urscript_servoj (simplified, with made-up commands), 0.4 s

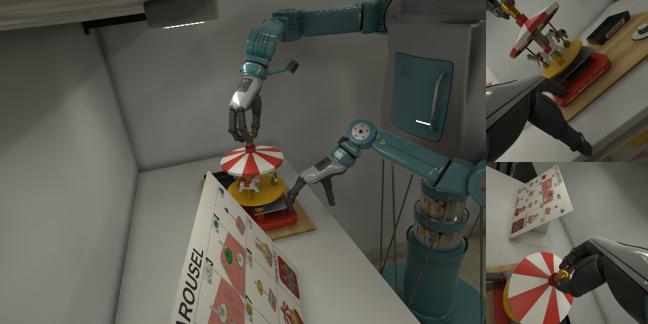R joints 98 25 -95 89 73 -54 33, 562 -29 1042, 0 -1 -100, 79 61 -1, 19, tips 16 30 124, 24 63 125, 6 64 125. L joints 16 7 -50 107 -23 -79 51, 430 23 837, 16 0 -99, -99 0 -16, 96, tips 15 12 123, 23 -106 124, 7 -106 125. Torso joints 346. Base. Camera 700 712 1338, -14 -89 -44, -97 21 -13
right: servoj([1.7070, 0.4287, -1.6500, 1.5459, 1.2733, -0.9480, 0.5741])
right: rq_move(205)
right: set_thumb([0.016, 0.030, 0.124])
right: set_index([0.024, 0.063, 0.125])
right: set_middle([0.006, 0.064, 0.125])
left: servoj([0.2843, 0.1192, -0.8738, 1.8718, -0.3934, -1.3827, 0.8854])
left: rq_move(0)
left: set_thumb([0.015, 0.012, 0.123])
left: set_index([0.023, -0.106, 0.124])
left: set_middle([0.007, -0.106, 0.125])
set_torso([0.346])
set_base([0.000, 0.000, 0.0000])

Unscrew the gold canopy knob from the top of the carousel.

right: servoj([1.5936, 0.3505, -1.4559, 1.1822, 1.8190, -1.0824, -0.6073])
right: rq_move(244)
right: set_thumb([0.015, 0.041, 0.121])
right: set_index([0.023, 0.058, 0.123])
right: set_middle([0.006, 0.061, 0.123])
left: servoj([0.2860, 0.1178, -0.8705, 1.8660, -0.3802, -1.3871, 0.8805])
left: set_middle([0.006, -0.102, 0.126])
